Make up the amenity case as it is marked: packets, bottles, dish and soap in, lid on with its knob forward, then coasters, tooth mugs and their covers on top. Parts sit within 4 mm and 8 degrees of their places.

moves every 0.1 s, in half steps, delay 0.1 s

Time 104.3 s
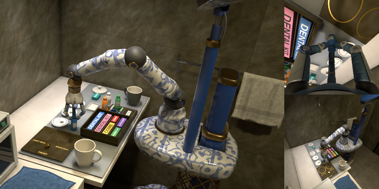C529 R438724571499600500404499529020t500481646i515509645m485509645e507625546

Rt500498500i501501500m499500500
Rt500501498i496497497m504497497
Rt500505497i492495495m508495495
Rt500507497i491495495m509495495
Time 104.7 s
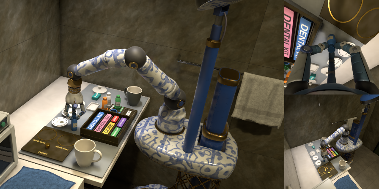C529 R438724570499600500404499529018t500482646i515508645m486508646e507625546

Ri492496496
hold
hold
R500474500
R500448502
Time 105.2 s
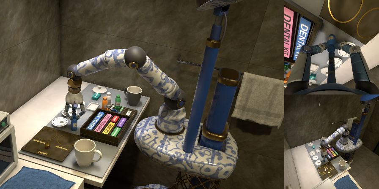C529 R438724571499600500404499529016t500483645i514508645m486507645e507625546

R508424507
R517410515
R540422535500500498500
R563444554e551458523
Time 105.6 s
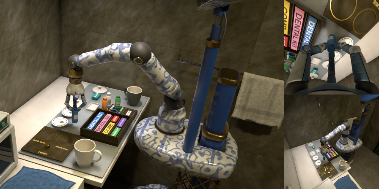C529 R440709572499600500404499529016t500483645i514508645m486507645e514619548

R576462563
R582474567
R582480569
R582482569
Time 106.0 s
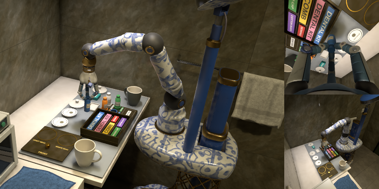C529 R455699585499600499404499529016t500483645i514508645m487507645e526609555

R584484568500500496500
R584486570
R582500569
R578520563
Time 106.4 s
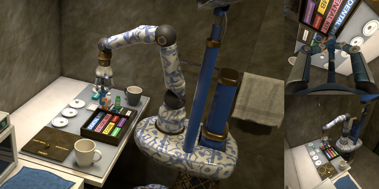C529 R473696599500600499404500529016t500483645i514508645m487507645e540603565

R559548548
R536566530e471508490
R517556515502500498500
R506534506
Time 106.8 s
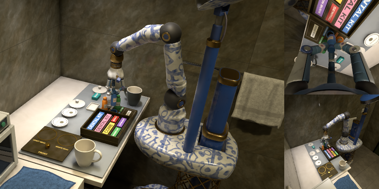C529 R486705610500600499404501529016t500483645i514508645m487507645e542602568

R502516502
R500508500
hold
R500502500
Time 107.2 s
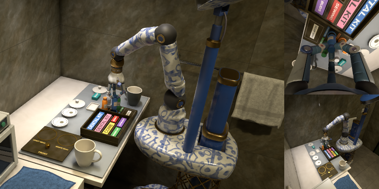C529 R487710610501600500404501529016t500483645i514508645m487507645e539603567

hold
hold
hold
R500502500
R500506500
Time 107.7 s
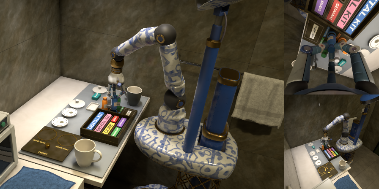C529 R487711610501600500404501529016t500483645i514508645m487507645e538603567

R500510500
R502510500
R502510500
R500510500
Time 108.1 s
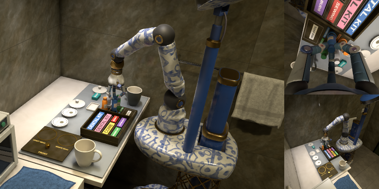C529 R487713610501600500404501529016t500483645i514508645m487507645e537604567

R500510500
R500510500
R500512500
R500512500
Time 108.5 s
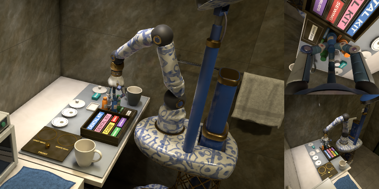C529 R487715610501600500404501529016t500483645i514508645m487507645e535604566

R500510500
R500508500t500507497m507496497
R500506500
hold
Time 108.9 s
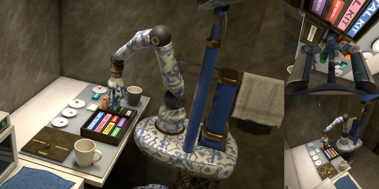C529 R487718610501600500404501529016t500483645i514508645m486508645e533605566

hold
Rt500506497i493495497
Rt500503499i497498499m504498499
Rt500499500i500500499m499500500
Ri501500500m499500500
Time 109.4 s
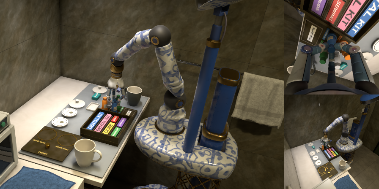C529 R487718610501600500404501529017t500483645i514508645m486508646e533605566

Rt500498500i501501500m498501500
Rt500498500i502501500
Rt500497500i503502500m498502500
Rt500498500i502501500
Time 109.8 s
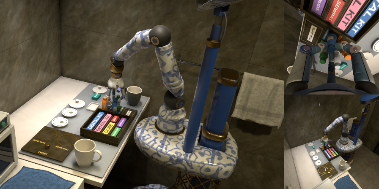C529 R487718610501600500404501529021t500481646i515509645m484509646e533605566

Rt500498500i502501500m497502500
Ri503501501m497502501
Rt500498501
R500490500i502501501m498501501
R500474500
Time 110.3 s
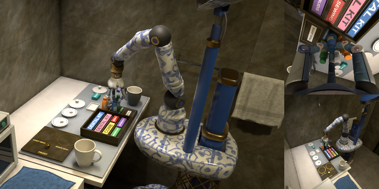C529 R487718610501600500404501529029t500478646i519511646m481511647e533605566

R490458505i501501500
R469448516
R444456528t500494500i505503500m495503500
R423474541t500489500i510506500m490506500
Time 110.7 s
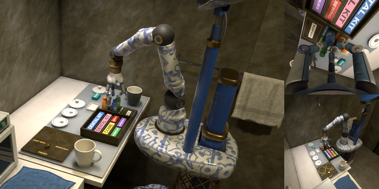C529 R484709612500600500404500529031t500476647i520512646m480512647e536604567

R409488548500500502500t500484500i514508501m486508500e406542500
R407498550t500483500i516509500m484509500e407550510
R413514547t500483500i516509500m484509500e415554521
R419536543t500486500i514508500m486508500e422558527
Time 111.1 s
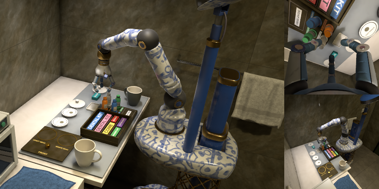C529 R466706621501600500404501529062t500460647i534519647m467519647e518612567

R438564532i509505500e434554526
R465586520e449548521
R485594511e461540514
R496590504e469534510
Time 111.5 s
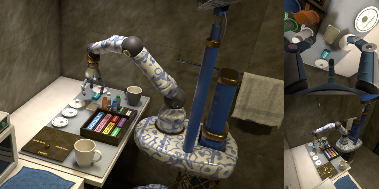C529 R453718628501600499404501529091t500447647i547527647m453527647e503625573

R500570500e478524507
R502542500e488514503
R502520500e496506502
R502510500e498502500
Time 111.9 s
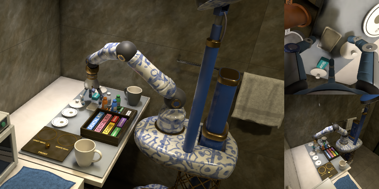C529 R452733629500600500404500529092t500446647i547527647m453527647e498630575

R500506500e498502500
hold
hold
hold
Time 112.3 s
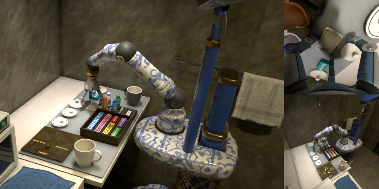C529 R452735629500600500404500529092t500446647i547527647m453527647e497631575

hold
R500512498500498502500
R498522498t500501500i498499500m502499500
R500526500t500503500i496498500m503498500
R500522500t500501500i499499500m501499500
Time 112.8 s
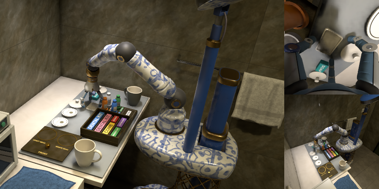C529 R452737629499600500404499528092t500446647i547527647m453527647e497632576

Rt500503500i496498500m503498500
R500504500t500500499i501500500m500500499
Rt500502500i498499500m502499500
Rt500507500i494497500m506497500
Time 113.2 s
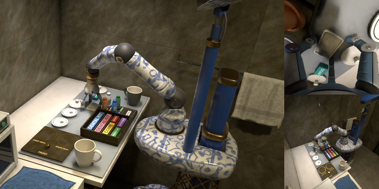C529 R452740629499600500404499528086t500449647i544525647m456525647e496633576

Rt500512500i490494500m510494500
Rt500501500i498499500m502499500
Rt500503499i495497499m504497499
Rt500508499i491493498m508495498
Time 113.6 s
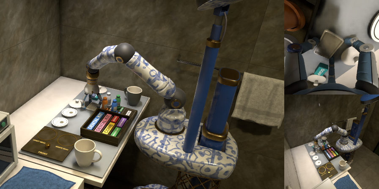C529 R452740629499600500404499528075t500454647i539524647m461523647e495633576

Rt500511498i489492497m511493497
Ri491492498m508494498
Rt500514498i489489498m507494499
Ri490489498
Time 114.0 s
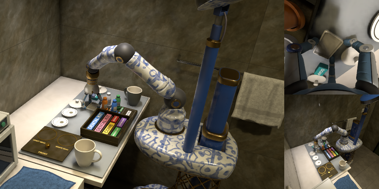C529 R452740629499600500404499528069t500454646i536523646m467521645e495633576

Rt500513498i491488498m505494499
R500494500
R500472500i494488498m503492499
R500446500
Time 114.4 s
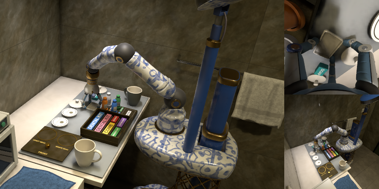C529 R452740629499600500404499528066t500455647i534522646m469521646e496633576

R500418500
R502398500i495488498m502492499e533462484
R508390497e539458482
R520394493e547454485
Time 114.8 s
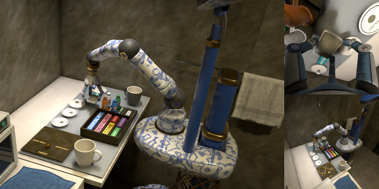C529 R452724629499600500404499528066t500454647i534522646m469520646e501626574

R545404487i496488498m501492499e561448484
R568418478498498500500e577442481
R586438471
R598454470498498498500m500491499
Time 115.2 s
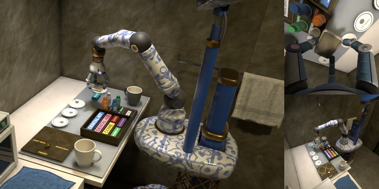C529 R461703626498600500404498527067t500454647i534521646m469520646e515614570

R604466469
R606476467498496498500
R608490465
R606508467
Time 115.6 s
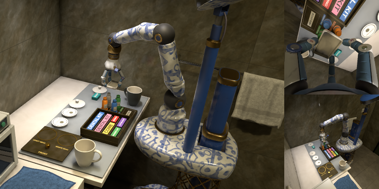C529 R483695619498600499403498526067t500453647i534521646m468519646e541602570

R594538472498498498500
R574568477
R541594483498498496500
R517606491
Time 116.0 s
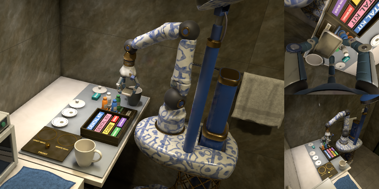C529 R502703613498600498403498525067t500453647i534521646m468519646e566600581

R502604498
R500594502502500500500
R502568504
R502540502
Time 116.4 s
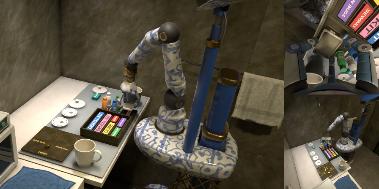C529 R504725612499600498403500524067t500453647i534521646m468519646e539603570

R502518500
R500508500
hold
R500502500
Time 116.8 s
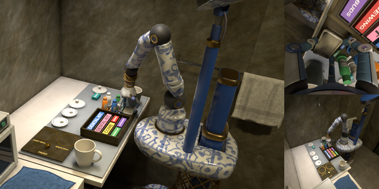C529 R505731612499600498403500524067t500453647i534521646m468519646e533605570

hold
hold
hold
R496504500502502500500
R494512500504504498500
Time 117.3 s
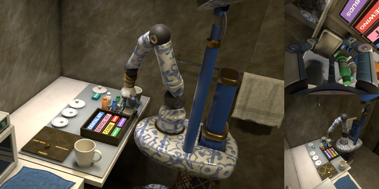C529 R504731612499600498403499524067t500453647i534521646m468519646e533605570

R496516500
R500514502
R502508502
R500502500
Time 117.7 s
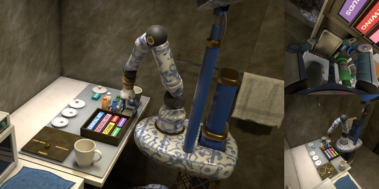C529 R504734612500600500403500525067t500453647i534521646m468519646e529607570

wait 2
Rt500507499i498495499m500496500
Rt500501500i500500501m501500500
Rt500499500i501500500m499500500
Rt500499500i502501500m498501500
R500502500t500499500i503501500m497501500
Rt500498500i503501500m497501500
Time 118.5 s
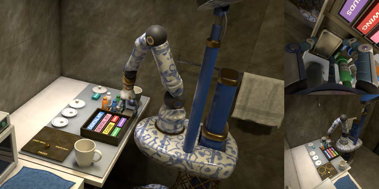C529 R504735612500600500403500525070t500450647i534521646m467520646e529607570

Rt500494500i511505500m488506500
Ri512506500m486507500
Rt500498500i512506500m486507500
Rt500502500i511505500m496502500
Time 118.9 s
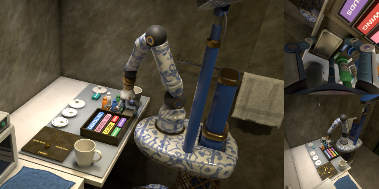C529 R504735612500600500403500525083t500445647i539524646m458525646e529607570

R498490498t500504500i511504500m501499501e503498492
R498474496i511504500e521490487
R496450496t500504500i499497500m505497501e551480487
R498424498t500509500i493495500m509495500e586472498
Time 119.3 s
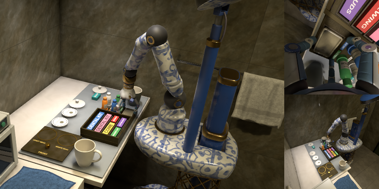C529 R504732612500600500403500526089t500448647i546527647m454526647e530606569

R498404498t500505500i490495500m504498500
R500396496498500500500t500505500i496498500m504498500e659476582
R489402511t500503500i496498500m503498500e625494584
R470410534t500504499i496498499m505497499
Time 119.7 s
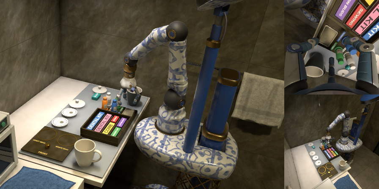C529 R503713611499600499403500525075t500455647i539523647m460523647e557600577

R451440543502502498500t500502500i498499500m502499500
R443478550t500503499i497498499m503498499e365508413
R438504556t500500501i499500500m499500500
R432526562t500499500
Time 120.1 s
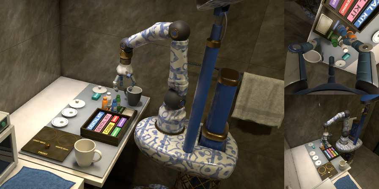C529 R495700620500600500404500526067t500459646i537521646m464521646e549601572

R430538568500502502500t500499500m499501500
R427546569i501500500
R425548569502502502500
R428546567
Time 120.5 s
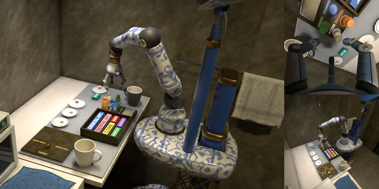C529 R480708634500600499404500527068t500458646i536521646m464521646e519612572

R428546567e423568549
R426546567502502502500
R428546565
R438552558
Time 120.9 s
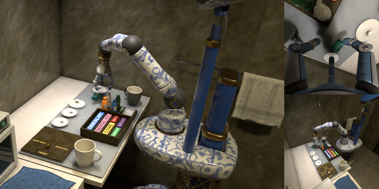C529 R465718649501600500404501528068t500458646i537521646m464521646e502627583

R451558547
R470546526502502504500
R487530509
R498514500
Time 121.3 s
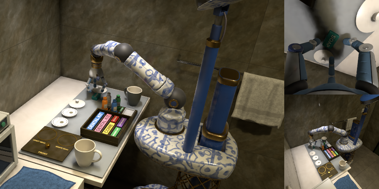C529 R454729659500600500404500529068t500458646i537521646m464521646e494640593

R500508500
R500504500
R500502500
hold
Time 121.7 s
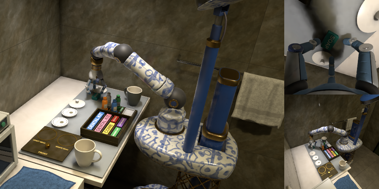C529 R454732659499600500404499529068t500458646i537521646m464521646e494641593

hold
R500514498498498500500
R502528498t500502500i498499500m502499500
R502532500t500503500i496498500m504498500
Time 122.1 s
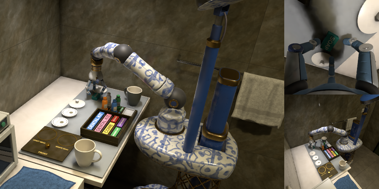C529 R454734658499600500404499528068t500458646i537521646m464521646e494641594

R500526500t500502500i498499500m501499500e490516499
R500516500t500503500i497498500m503498500
Rt500499500i500501500m499500500
Rt500499500i501501500
